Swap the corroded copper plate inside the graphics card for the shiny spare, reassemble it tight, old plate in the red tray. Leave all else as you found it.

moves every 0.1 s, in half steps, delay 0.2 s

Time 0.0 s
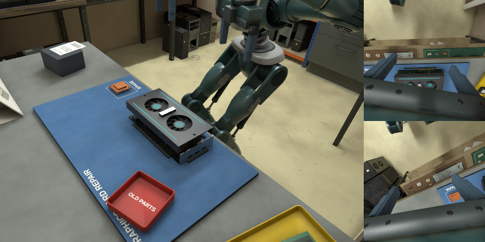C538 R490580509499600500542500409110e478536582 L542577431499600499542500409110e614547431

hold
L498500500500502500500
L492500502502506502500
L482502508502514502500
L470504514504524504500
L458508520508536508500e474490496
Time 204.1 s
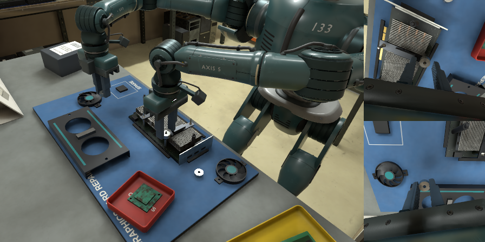C538 R448611422500600500581500441021e475558492 L496617388500600501443500418034e565553357

L500500498500376500500
L500500500500378500500
L500504500500376500500e498490506
L500508500500376500500
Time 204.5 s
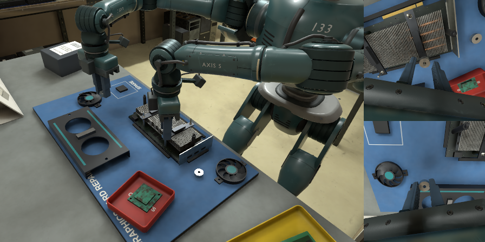C538 R448612422500600500581500441021e475558492 L496616387499600501528501404034e565550358

L500508500500378500500e496490508
L500510500500386500466e500490506
L500506500500426500500e498492506
hold
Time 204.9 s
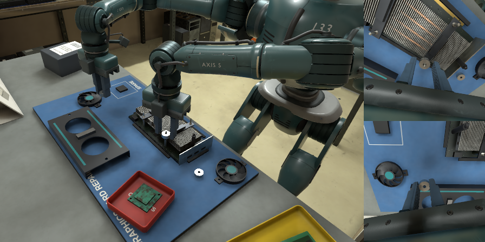C538 R448612422500600500581500441021e475558492 L496618387500600501592500462034e565549359

L500498500500496500500
hold
hold
L500498500500508500500
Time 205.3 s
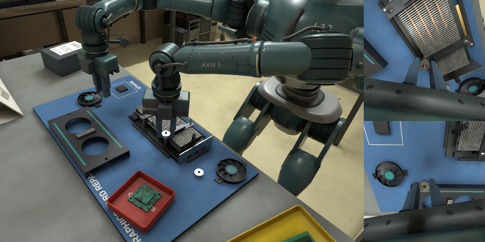C538 R448612422500600500581500441021e475558492 L496619388500600501600500493022e565548360

L500500500500550500500
L500500500500594500500
L500500500500616500500e500512494
L498500500502622500500
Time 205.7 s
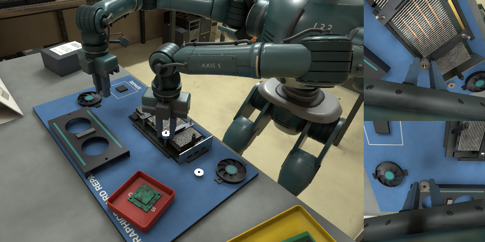C538 R448611422500600500581500441021e475558492 L496619387500600501595500470022e565548360

L498500500502624500500e500512496
L498500500500622500500
L498500500500624500500
L498500502502620500500e500508498
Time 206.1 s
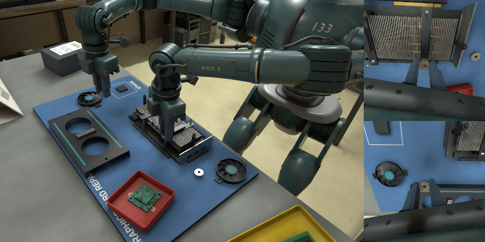C538 R448612422500600500581500441021e475558492 L496619387500600501548500412022e565551359

L498500502502622500500
L498500502502624500500
L498500502502624500500e500510498
L498500502502622500500
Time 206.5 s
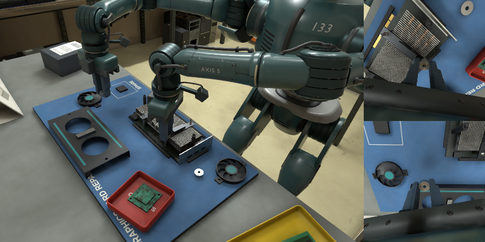C538 R448611422500600500581500441021e475558492 L496619387500600500452500412022e565553358

L498500502502620500500
L498500502502622500500e500510498
L498500502502624500500
L498500502502624500500e500502500
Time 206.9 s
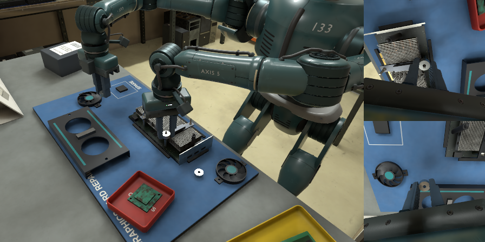C538 R448612422500600500581500441021e475558492 L496619387500600500402500482022e565556357

L500500502502622500500
L500500502500622500500
L500500502500622500500e498508500
L500500502500622500500
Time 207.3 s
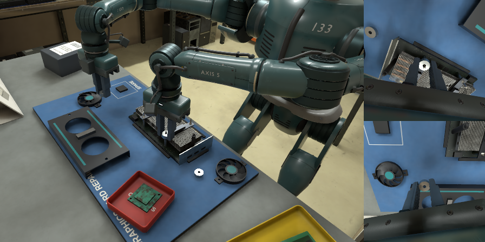C538 R448612422500600500581500441021e475558492 L496619387500600501425499566022e565557357

L500500502500622500500
L500500502500616500500e500502500
L500500502500574500500
L500500502500528500500
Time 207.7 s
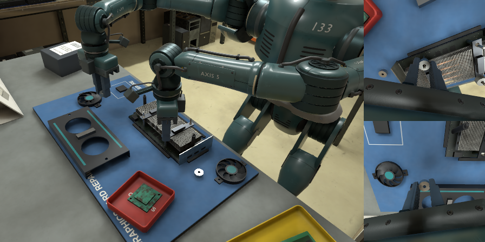C538 R448612422500600500581500441021e475558492 L496619387500600500503500600022e565559356

hold
hold
L500500502500500500510
L500500502500500500505
hold
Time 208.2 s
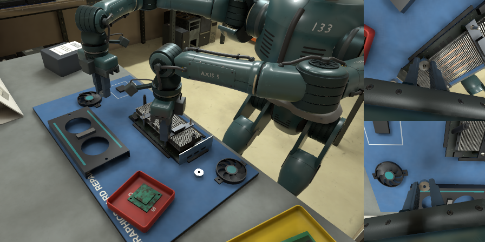C538 R448612422500600500581500441021e475558492 L496619387500600500525500597022e565559356

hold
L500498498500474500508
L500494500500426500500
L500490500500392500500e500488502
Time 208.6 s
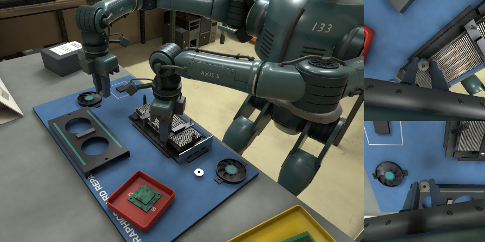C538 R448612422500600500581500441021e475558492 L496619388500600501525500597027e565559356

L500490500500378500500e500486502
L500492498500378500500e502488500
L500498498500378500500e498492502
L500500500500376500500
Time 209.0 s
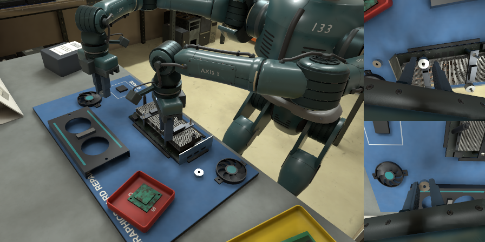C538 R448612422500600500581500441021e475558492 L496617388500600501459499591035e565557357

L500500502500378500500e500492502
L500500500500380500500
L500498500500378500500
L500500500500376500500e500492502
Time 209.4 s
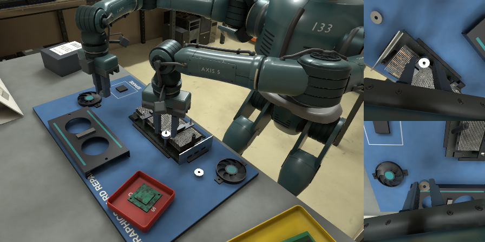C538 R448612422500600500581500441021e475558492 L496617388500600501403499525035e565556357

L500500498500378500500
L500500500500376500500e496486506
L500500500500378500500
L500500500500378500500
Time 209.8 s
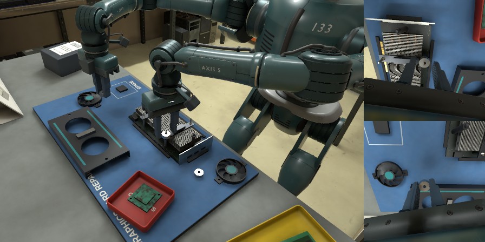C538 R448612422500600500581500441021e475558492 L496617387499600501419500441035e565554357

L502500500500376498500e500486506
L500500498500378498500
L498498500500378500500
L500502500500378500500e500488504
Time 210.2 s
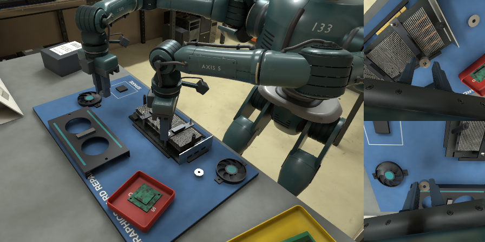C538 R448612422500600500581500441021e475558492 L496617387500600501496501400035e565552358

L502506500498378500500
L500508500498378500500
L500510500500376500500e498492506
L500508500500404500465e500490506
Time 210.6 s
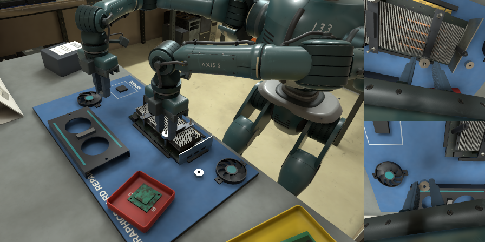C538 R448611422500600500581500441021e475558492 L496617387500600501575500434035e565549359

L500504500500454500500e500492504
L500500500500488500500
hold
hold
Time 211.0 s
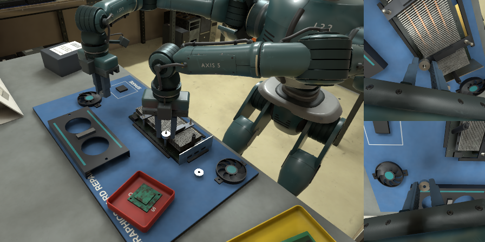C538 R448612422500600500581500441021e475558492 L496619388500600501600500493023e564548360

hold
L500498498500528502500
L500500498500574502500
L500500498500608500500
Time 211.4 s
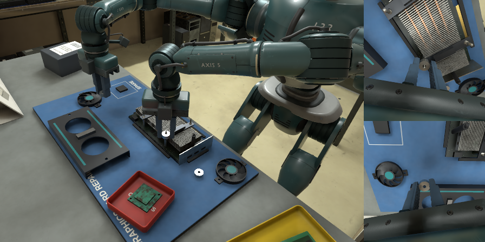C538 R448612422500600500581500441021e475558492 L496619388500600501600500494022e564548360

L498500500500622500500e500514496
L498500500500622500500
L498500500500622500500e500508498
L498500500502622500500
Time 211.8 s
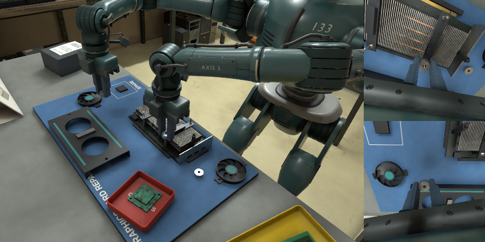C538 R448611422500600500581500441021e475558492 L496619388500600500565500424022e565550359

L498500500502622500500
L498500500502624500500e500508498
L498500502502624500500
L498500502502624500500
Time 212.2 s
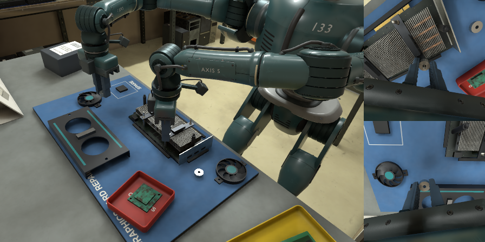C538 R448611422500600500581500441021e475558492 L496619387500600500483500401022e565553358

L498500502502622500500e500510498
L498500502502622500500
L498500504502624500500
L498500504502624500500e500510498
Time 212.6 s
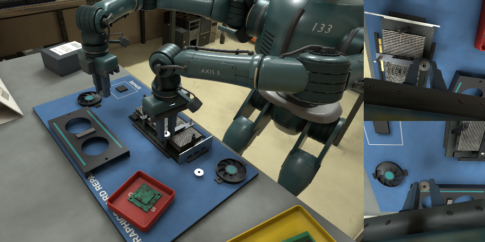C538 R448611422500600500581500441021e475558492 L496619387500600500419500441022e565555357

L498500504502624500500
L500500504502624500500e498504500
L500500504502624498500
L500500504500622498500
